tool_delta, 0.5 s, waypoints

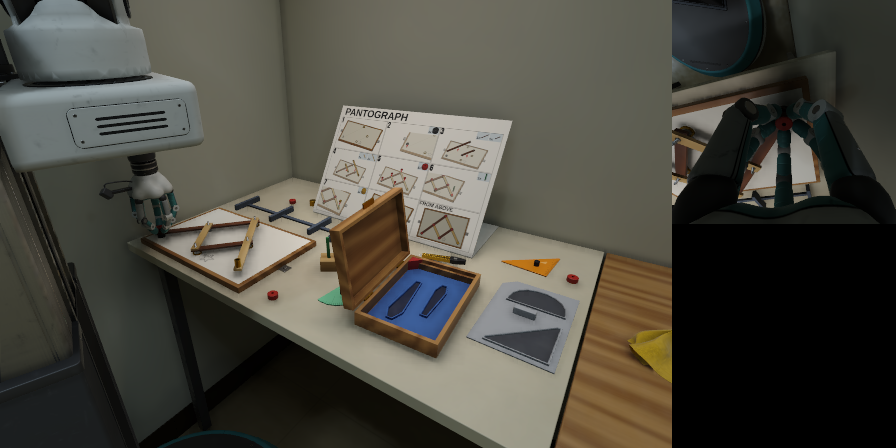R -482 438 934, 0 100 0, 25 0 97, 21, tips 0 -18 146, 17 -5 147, 11 15 146, -11 15 147, -17 -5 147. Base. Camera 1266, -1 43 90, 100 2 0

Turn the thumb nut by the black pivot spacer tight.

R501500499500500462506t500496500i504498500m501502500r498502500l497498499 B500500500
